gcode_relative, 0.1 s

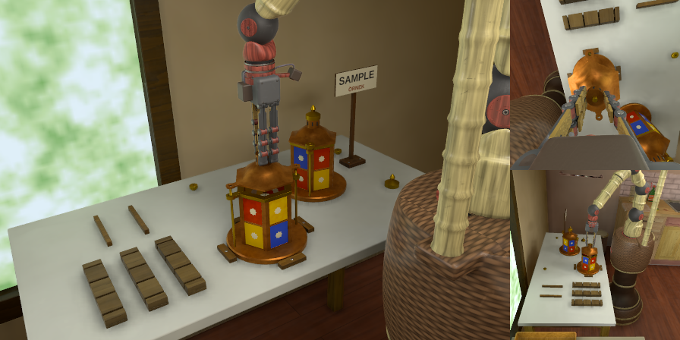R 433 241 1020, 1 0 -100, 99 -12 1, 35. Base. Camera -402 743 1444, 78 -45 -43, -52 -86 -5

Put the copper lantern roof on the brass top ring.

G91 G1 X-0.7 Y-0.1 Z-7.1 A0.0 B0.0 C0.0 S46.1
